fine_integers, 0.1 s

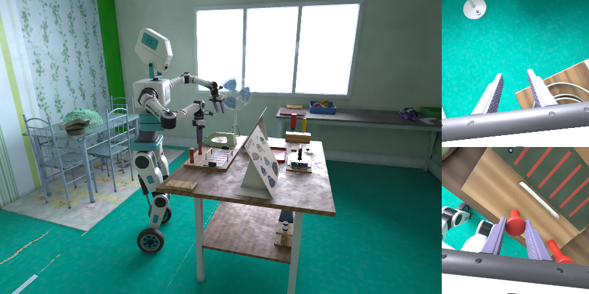R 376 -233 109, -1 -1 -100, 26 -97 0, 38. L 530 401 196, 24 37 -90, 82 -57 -1, 52. Base. Camera 479 -2008 679, 2 95 -32, 100 -2 0
37625,-23349,10860,31101,4094,-111,3786,52974,40070,19621,-25355,-13248,-5862,5177,0,0,0

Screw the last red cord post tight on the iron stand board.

37849,-23372,10860,31283,-3162,-79,2824,53003,40060,19598,-25352,-13246,-5857,5177,-1,7,0
